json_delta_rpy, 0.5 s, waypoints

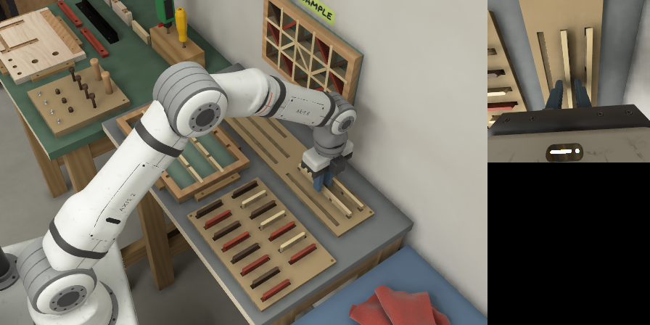R 656 128 24, 0 0 -100, 96 27 0, 20. Camera 195 -602 1049, 23 62 -75, 94 -34 0

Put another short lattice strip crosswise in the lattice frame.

{"arm": {"position": {"x": 0.0, "y": 0.0, "z": -9.0}, "grip": 0.00}}
